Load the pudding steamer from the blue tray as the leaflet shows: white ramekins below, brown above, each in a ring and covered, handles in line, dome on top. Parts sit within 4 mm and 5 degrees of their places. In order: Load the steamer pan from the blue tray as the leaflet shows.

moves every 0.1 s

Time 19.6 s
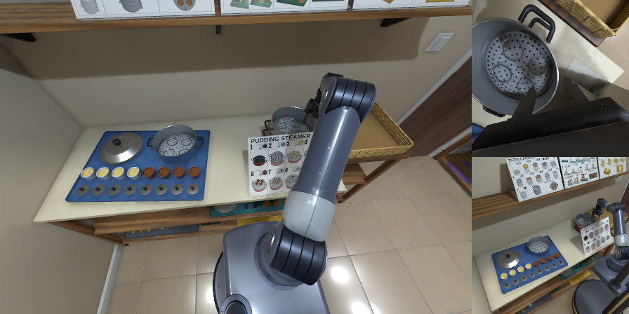C554 R593654409501600502584500446065e564562336 E494554

R449498489502488499500
R445500488502487499500
R446500488502487499500
R446501488502488499500
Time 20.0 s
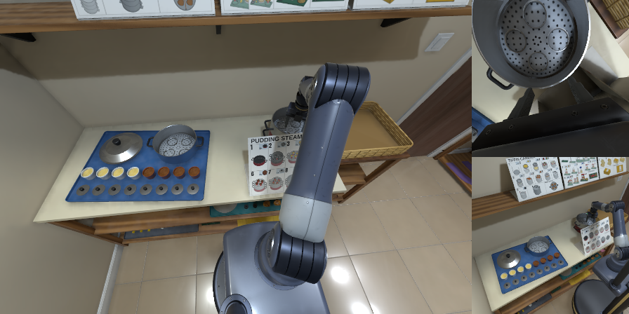C554 R571654405502600505593500463071e552552331 E494554

R447501488502488500500
R447501488502488500500
R446500488502488500500
R447500488502488500500
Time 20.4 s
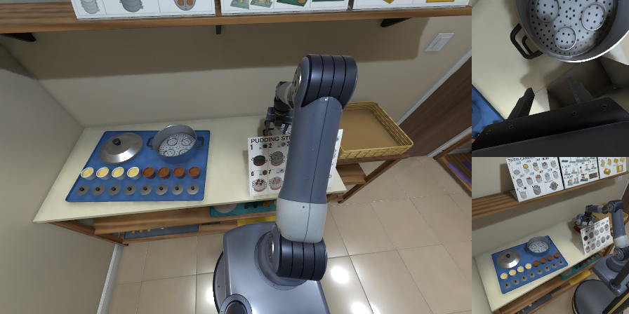C554 R547655400502600509598500480071e541546327 E494554

R446501488502487500500
R446502488502487500500
R446502489502488500500
R447503489502488501500
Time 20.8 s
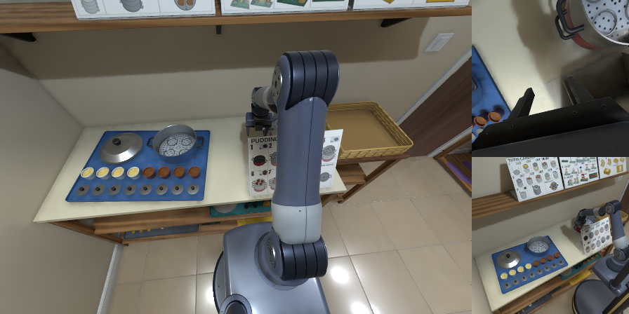C554 R524656395501599512600499499071e530544323 E494554

R446505488502488501500
R447506488502488501500
R447507489502487501500
R448507489502488501500
